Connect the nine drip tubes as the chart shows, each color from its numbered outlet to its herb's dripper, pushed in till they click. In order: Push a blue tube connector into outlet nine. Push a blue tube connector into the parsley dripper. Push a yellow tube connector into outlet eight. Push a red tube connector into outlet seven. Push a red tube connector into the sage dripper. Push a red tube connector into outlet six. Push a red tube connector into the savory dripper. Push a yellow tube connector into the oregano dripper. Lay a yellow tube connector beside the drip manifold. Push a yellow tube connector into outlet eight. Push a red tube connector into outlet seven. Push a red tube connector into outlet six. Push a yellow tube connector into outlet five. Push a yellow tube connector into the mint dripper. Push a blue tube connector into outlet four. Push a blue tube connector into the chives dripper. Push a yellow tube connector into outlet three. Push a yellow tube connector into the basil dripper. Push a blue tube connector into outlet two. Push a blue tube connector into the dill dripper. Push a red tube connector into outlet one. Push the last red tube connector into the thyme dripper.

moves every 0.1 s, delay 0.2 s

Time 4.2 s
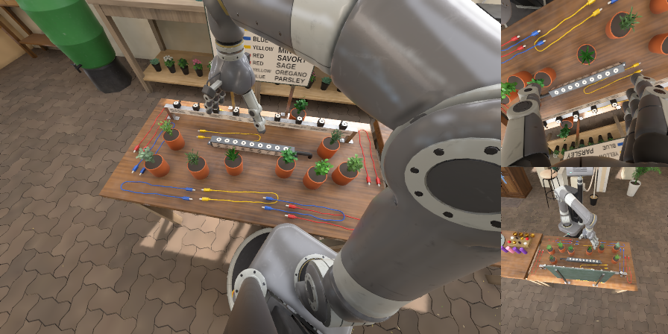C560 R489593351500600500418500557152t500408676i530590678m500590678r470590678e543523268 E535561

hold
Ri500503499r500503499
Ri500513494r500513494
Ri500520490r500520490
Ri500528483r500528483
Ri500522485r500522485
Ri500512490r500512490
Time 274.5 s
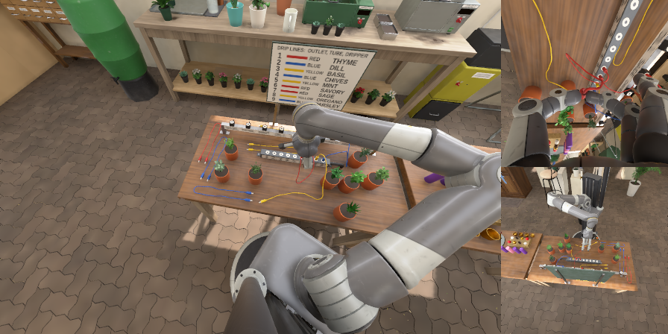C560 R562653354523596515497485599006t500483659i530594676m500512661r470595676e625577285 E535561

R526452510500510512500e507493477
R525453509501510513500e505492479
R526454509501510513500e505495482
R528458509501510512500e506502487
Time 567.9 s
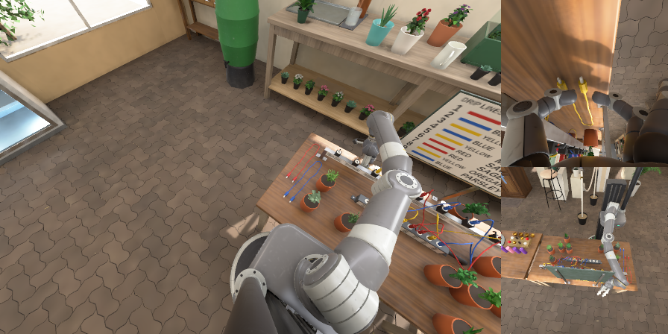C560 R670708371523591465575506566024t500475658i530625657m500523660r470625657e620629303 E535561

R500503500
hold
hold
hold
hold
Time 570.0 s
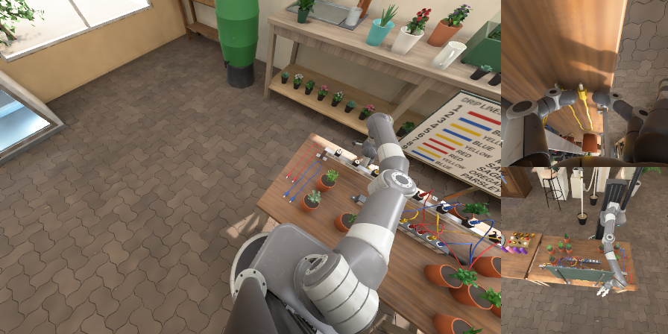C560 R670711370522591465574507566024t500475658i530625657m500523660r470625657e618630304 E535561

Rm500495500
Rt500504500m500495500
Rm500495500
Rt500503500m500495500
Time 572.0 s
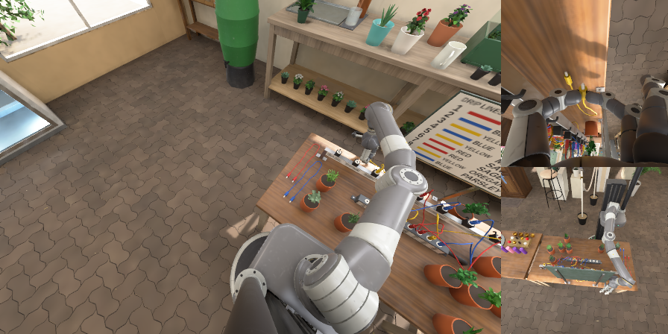C561 R664695375528590466576501565006t500482659i530602673m500512661r470602673e620623304 E535561

R477455514509503499500t500513492m500479487r500498501
R478455513510503500500t500515491i500498501m500477485r500497501e507473491
R481455511511504501500t500516490m500476484r500498501e507477490
R485455509512505503500r500498501
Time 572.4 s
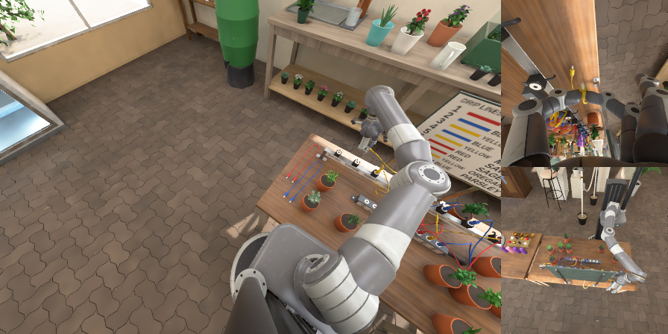C560 R654673382532592477578488561006t500482659i530596676m500512661r470597676e624608300 E535561

R491455505512506504500
R494455502512506505500r500499500
R495455502513507504500e509479481
R495455502513507504500e508481480
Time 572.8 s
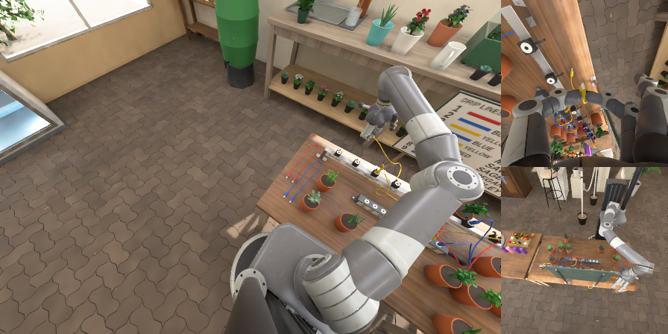C560 R649656385527596490583482553006t500483659i530595677m500512661r470595677e626600295 E535561

R496456501513506503500t500514490i500499500m500478485e508483480
R496456501513506503500t500515490
R495456501513506503500t500511493i500498500m500482489r500499501
R496456501513506502500t500509494m500486491r500498501
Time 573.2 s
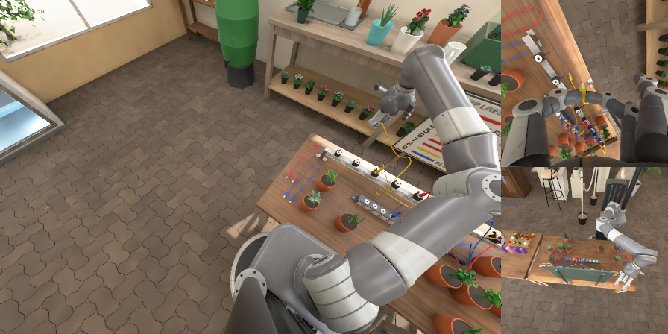C560 R646633386522597509589476539006t500483659i530594677m500512661r470594676e631589284 E535561

R498458499512506502500t500508495m500488493r500499500e504486483
R500460498511507504500i500501500e503489484
R501462498511507505500r500501499e502488485
R502462497511507504500e502488484
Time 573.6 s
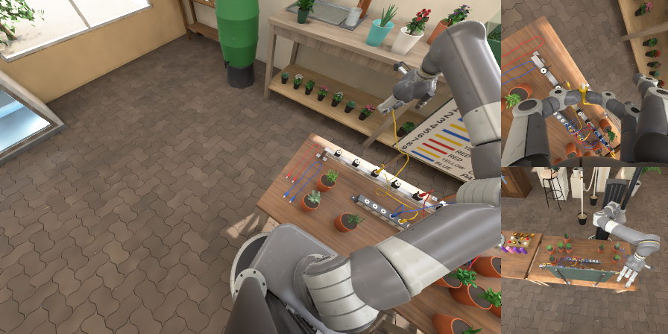C560 R645615387520595525593474525006t500482659i530593677m500512661r470593677e632582276 E535561

R503462496511508504500i500501500r500501500e502489485
R504462496511509504500e501489485
R503463497511508503500e501490485
R502462497511508502500
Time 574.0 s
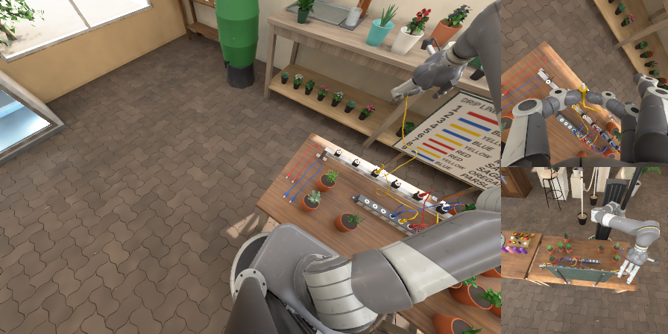C560 R646600386518591537597476511006t500482659i530594677m500512661r470594676e633578271 E535561

R502462496512508502500
R502463496512508502500
R503462496512509502500e499491486
R503462496512509501500e499491488
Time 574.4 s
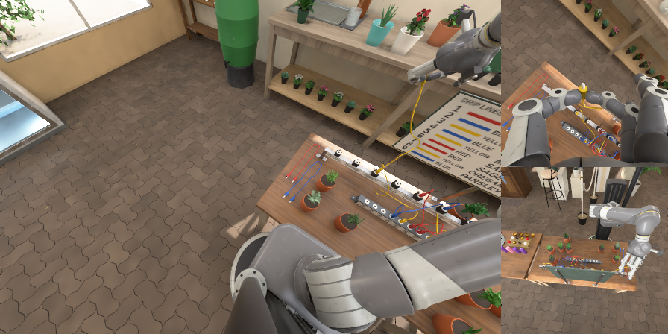C560 R647583384520584550598479495006t500482659i530595677m500512661r470594677e633573264 E535561

R504461495511509500500e497488487
R506460493511510500500e495485488
R507459491511512501500e493484488
R508457490510512501500e491482489
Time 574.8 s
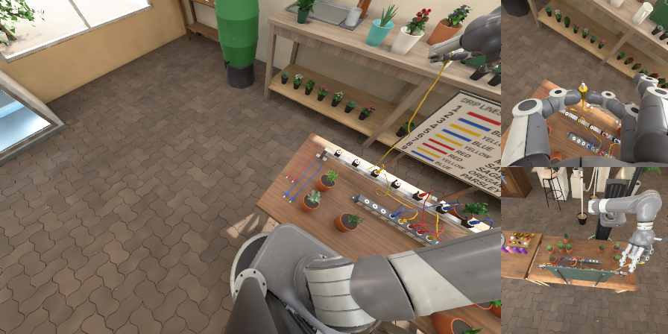C560 R650563382528574561596484475006t500482659i530595677m500512661r470594677e631566257 E535561

R509457490510513500500t500510494m500485491r500501500e489481491
R509457490510513499500t500510493m500484490e488481492
R508458490510513498500t500510494i500499500m500485491r500499500e487481492
R507459488509513498500t500510493m500484490r500499500e487481492
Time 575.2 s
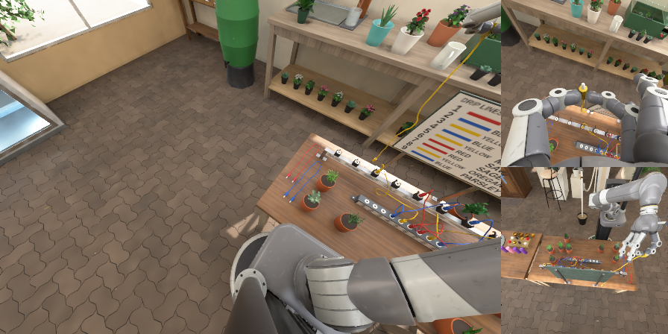C560 R653547378538566565590489458006t500483659i530595677m500512661r470595676e628560254 E535561

R503464484508513498500t500509494m500486492r500499500e486481489
R496473476507513498500t500508495m500488493e486481480
R488483468505512498500e486482471
R480491460502512499500t500510494i500501500m500485491r500501500e484481464
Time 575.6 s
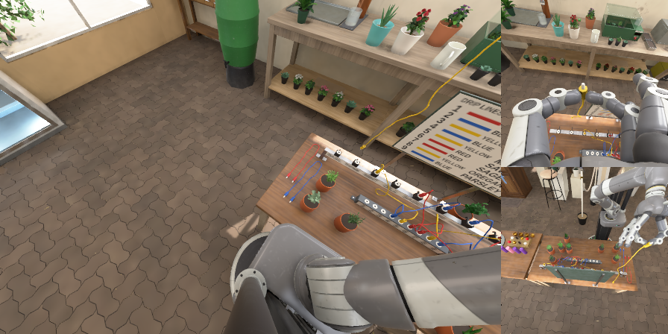C561 R656530372553557564580494440006t500482659i530593677m500512661r470594677e622551250 E535561

R476498455500512500500t500511493m500483490e481480461
R474501454499511500500t500513492m500481488e478481462
R474501454499512500500t500514491m500478486e475483465
R476501455499512500500t500516490m500476484
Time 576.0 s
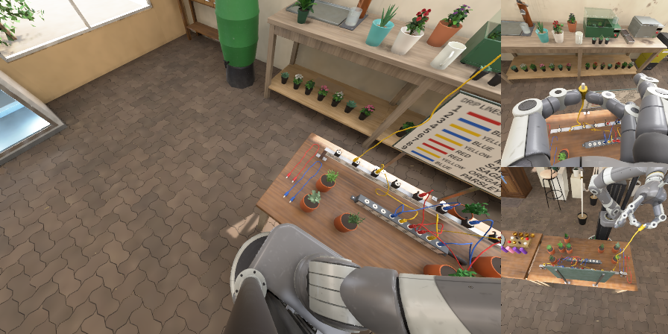C560 R647526354564553555567496426006t500483659i530595676m500512661r470595676e615543235 E535561

R478503457499513500500
R485506459498515501500
R491508461498516502500t500516489m500476483
R495510464498518502500
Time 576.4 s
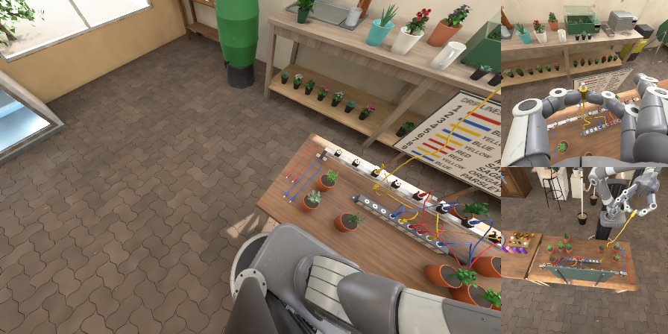C560 R637527334574552543552496415006t500483659i530595677m500512661r470595677e604537219 E535561

R498512465498519501500e473488491
R499512466498519501500e483492496
R501512466499519502500e489495497
R502513464499519502500e491497497
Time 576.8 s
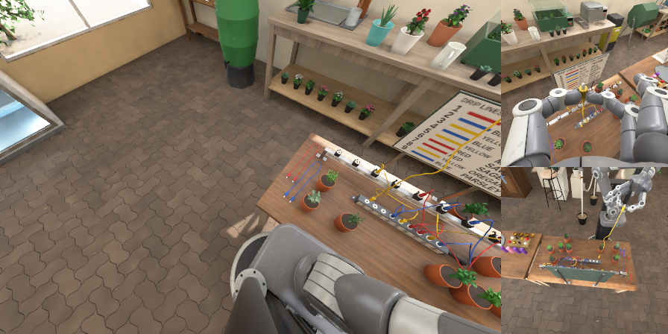C560 R635532316583553519525495403006t500483659i530595677m500512661r470595677e591531211 E535561

R502514463499518501500e493499495
R503515462498518501500e493499493
R505516461498518502500e486497491
R506516461499518502500e485497490
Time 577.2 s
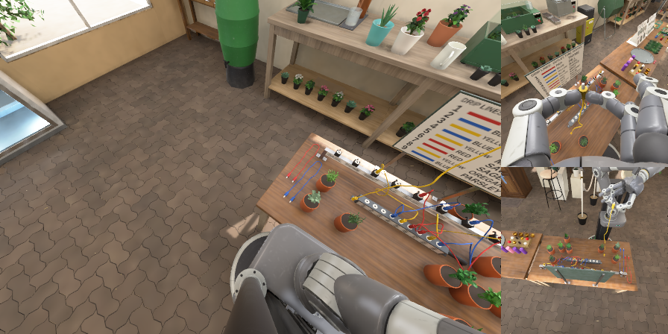C560 R636539299584554496499496400006t500483659i530594677m500512661r470595677e588531208 E535561

R505516461499517501500e485498489
R506516462499516501500e483497490
R505514466500515502500e483497492
R503510476500511502500e491498496
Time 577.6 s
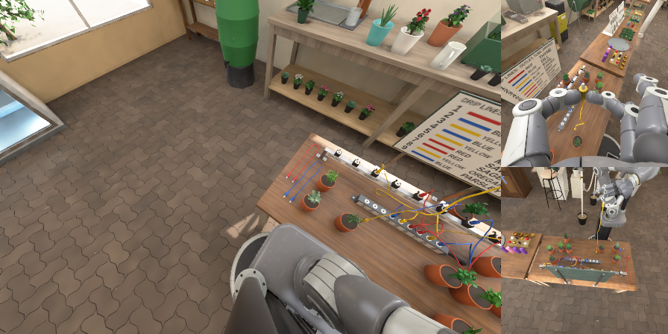C560 R638545284581555478477495403006t500483659i530594677m500512661r470595677e584531204 E535561

R502506485499507501500e498500499
R502503493t500515490m500476484
Rt500512492i500498500m500481488r500498500
Rt500509494i500496501m500487492r500497501
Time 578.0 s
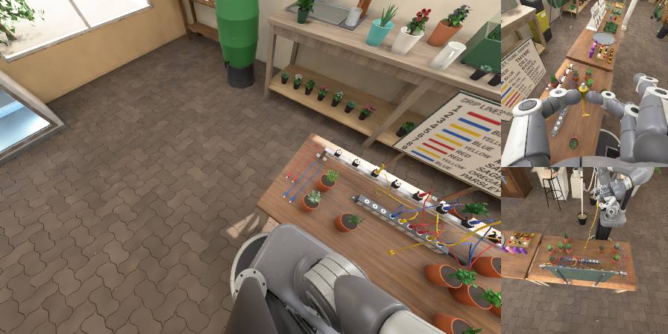C560 R640549274576556467464495407006t500483659i530594677m500512661r470595677e580530201 E535561

Rt500508495i500498501m500488493
R500500500500501500500i500501500r500501500
hold
hold
